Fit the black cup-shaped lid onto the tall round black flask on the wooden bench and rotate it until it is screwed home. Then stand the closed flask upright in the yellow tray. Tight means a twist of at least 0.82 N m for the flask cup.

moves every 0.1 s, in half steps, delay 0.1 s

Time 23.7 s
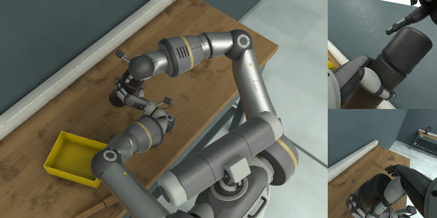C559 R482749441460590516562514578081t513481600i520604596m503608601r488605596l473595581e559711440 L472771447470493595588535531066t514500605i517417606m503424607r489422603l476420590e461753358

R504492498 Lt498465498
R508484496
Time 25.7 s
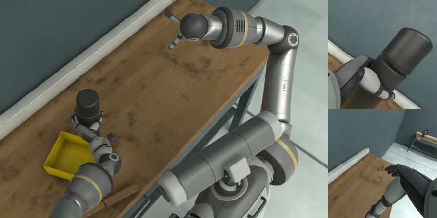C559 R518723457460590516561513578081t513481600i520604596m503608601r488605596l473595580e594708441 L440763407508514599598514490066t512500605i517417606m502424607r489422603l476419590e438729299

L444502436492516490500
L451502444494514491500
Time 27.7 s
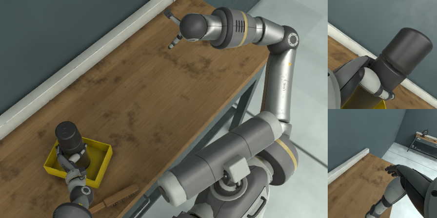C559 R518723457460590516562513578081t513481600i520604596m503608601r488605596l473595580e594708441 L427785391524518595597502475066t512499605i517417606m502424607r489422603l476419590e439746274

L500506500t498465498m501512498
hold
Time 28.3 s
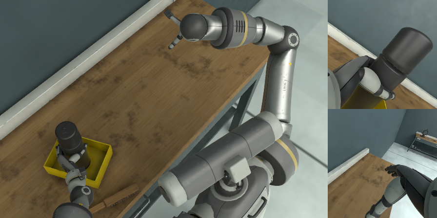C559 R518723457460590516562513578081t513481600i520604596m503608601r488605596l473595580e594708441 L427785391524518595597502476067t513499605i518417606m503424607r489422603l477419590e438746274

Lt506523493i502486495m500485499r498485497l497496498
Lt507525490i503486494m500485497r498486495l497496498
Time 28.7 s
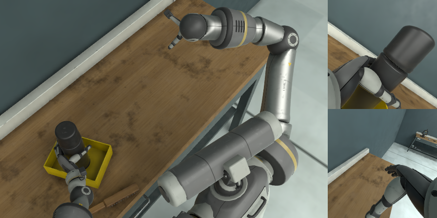C559 R518723457460590516562513578081t513481600i520604596m503608601r488605596l473595580e594708441 L427786391524518595597502476081t518520600i520402600m503407605r488406600l474415587e438747274

Lt494499500i500494496m501488495r500490495l499496497
Lt496497501i500494496m501491496r500493496l499496497
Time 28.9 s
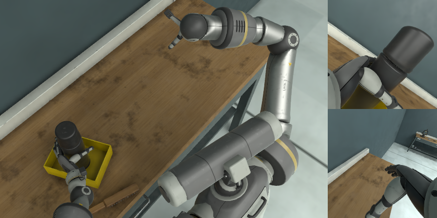C559 R518723457460590516562513578081t513481600i520604596m503608601r488605596l473595580e594708441 L427786391524518595597502476081t517525596i521397598m503397602r487397597l474413586e438747274

Lm500493497r500496497
Li500496497l499496497
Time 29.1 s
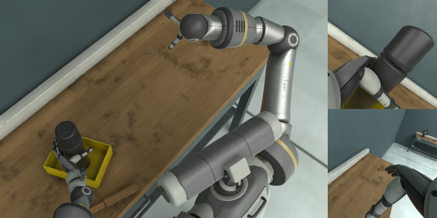C559 R518723457460590516562513578081t513481600i520604596m503608601r488605596l473595580e594708441 L427786391524518595597502476081t514524597i521395596m503391599r487392594l474412586e438747274

Lm500496499l499496497
Lm500498499r500499500l499496497
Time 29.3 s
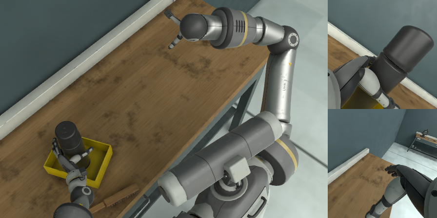C559 R518723457460590516562513578081t513481600i520604596m503608601r488605596l473595580e594708441 L427786391524518595597502475081t513523597i521392594m503385597r487390592l473411585e438747274

L498500499l499496497
L497498491l499496497
L494496480l499496497
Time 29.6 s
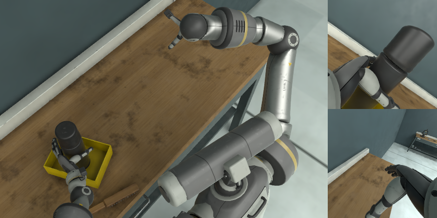C559 R518723457460590516562513578081t513481600i520604596m503608601r488605596l473595580e594708441 L427786391524518595597502475081t513522597i521392594m503385597r487389592l473410584e438747274

L491494463l499496497
L487492451l499496497
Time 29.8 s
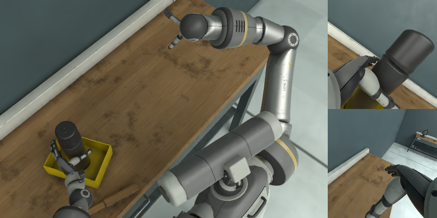C559 R518723457460590516562513578081t513481600i520604596m503608601r488605596l473595580e594708441 L426786388524518595597502475081t513522597i521392594m503385597r487389592l473409583e439747271

L485490442l499496497
L486488438501498498500l499496497
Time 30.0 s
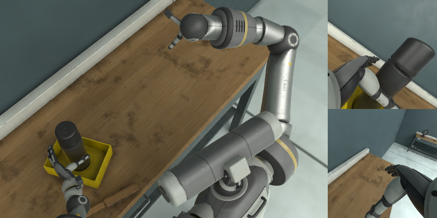C559 R518723457460590516562513578081t513481600i520604596m503608601r488605596l473595580e594708441 L425785382524518595597502476081t513522597i521392594m503385597r487389592l472406582e441748266

L483484431501494498500l499496497
L482480426500488500500
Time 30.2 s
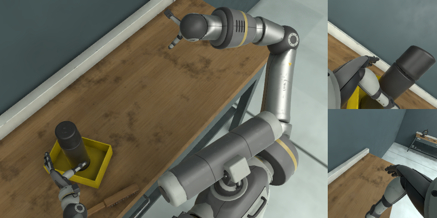C559 R518723457460590516562513578081t513481600i520604596m503608601r488605596l473595580e594708441 L423783375523518596597501477081t513523597i521392594m503385597r487389592l472404580e445749258

L481478420500482500500
L484478422500480500500
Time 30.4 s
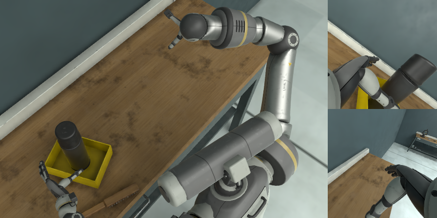C559 R518723457460590516562513578081t513481600i520604596m503608601r488605596l473595580e594708441 L421781366517518597598501482081t513523597i521392594m503385597r487389592l472403579e450750250

L488482442500484500500
L491488463500490500500
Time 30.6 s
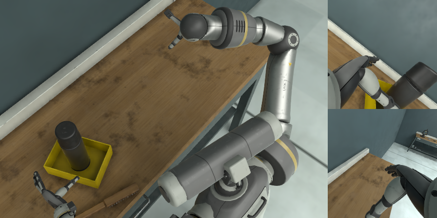C559 R518723457460590516562513578081t513481600i520604596m503608601r488605596l473595580e594708441 L419778358510518598599501490081t513523597i521392594m503385597r487389592l472403579e456753242

L495494482
L499498494
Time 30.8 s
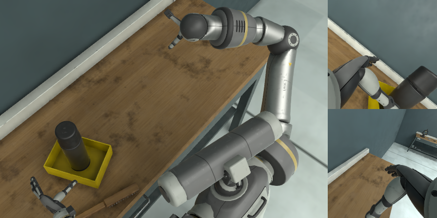C559 R518723457460590516562513578081t513481600i520604596m503608601r488605596l473595580e594708441 L418777355507518598600501493081t513523597i521392594m503385597r487389592l472403579e459754238

hold
hold
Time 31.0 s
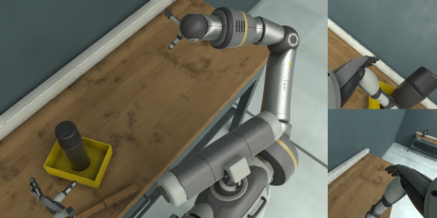C559 R518723457460590516562513578081t513481600i520604596m503608601r488605596l473595580e594708441 L418777355507518598600501493081t513523597i521392594m503385597r487389592l472403579e460755237

hold
hold
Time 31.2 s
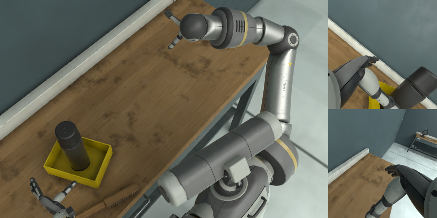C559 R518723457460590516562513578081t513481600i520604596m503608601r488605596l473595580e594708441 L418777355507518598600501493081t513523597i521392594m503385597r487389592l472403579e460755237

hold
hold
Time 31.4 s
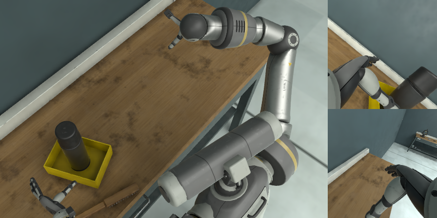C559 R518723457460590516562513578081t513481600i520604596m503608601r488605596l473595580e594708441 L418777355507518598600501493081t513523597i521392594m503385597r487389592l472403579e460755237

hold
hold
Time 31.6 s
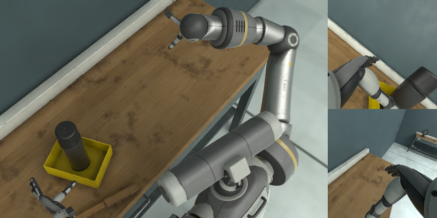C559 R518723457460590516562513578081t513481600i520604596m503608601r488605596l473595580e594708441 L418777355507518598600501493081t513523597i521392594m503385597r487389592l472403579e460755237

done
